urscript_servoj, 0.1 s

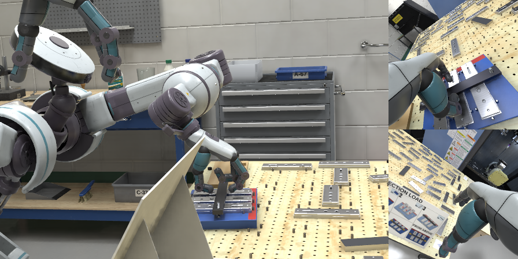R joints 32 116 32 52 112 -93 -22, 561 -810 443, 0 0 -100, 100 0 0, 119, tips 21 -14 152, 30 130 154, 6 130 155. L joints 144 16 -95 116 69 -95 109, 648 -129 52, 2 0 -100, -98 -18 -2, 20, tips 24 -30 133, 25 -87 135, 9 -54 93. Torso joints 272. Camera 944 -1650 521, -22 96 -19, 97 22 -6
servoj([0.5570, 2.0202, 0.5644, 0.9012, 1.9602, -1.6146, -0.3865]) # right
rq_move(0) # right
set_thumb([0.021, -0.014, 0.152]) # right
set_index([0.030, 0.130, 0.154]) # right
set_middle([0.006, 0.130, 0.155]) # right
servoj([2.5173, 0.2858, -1.6613, 2.0185, 1.2047, -1.6539, 1.9006]) # left
rq_move(211) # left
set_thumb([0.024, -0.030, 0.133]) # left
set_index([0.025, -0.087, 0.135]) # left
set_middle([0.009, -0.054, 0.093]) # left
set_torso([0.272])

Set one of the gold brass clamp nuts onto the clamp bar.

servoj([0.5571, 2.0195, 0.5642, 0.9021, 1.9598, -1.6142, -0.3862]) # right
servoj([2.5586, 0.2890, -1.6290, 2.0001, 1.2576, -1.6681, 1.8688]) # left
set_thumb([0.024, -0.029, 0.133]) # left
set_index([0.025, -0.087, 0.136]) # left
set_middle([0.009, -0.054, 0.092]) # left
